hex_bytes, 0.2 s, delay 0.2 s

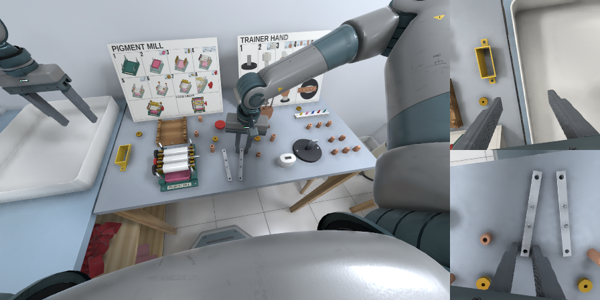R 68 487 343, -1 100 0, -99 0 11, 25. L -490 353 371, 0 100 1, -99 0 -17, 80. Camera 500, 0 82 57, 100 0 0

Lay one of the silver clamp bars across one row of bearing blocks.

80883375C800800800FF1800800800800800800606
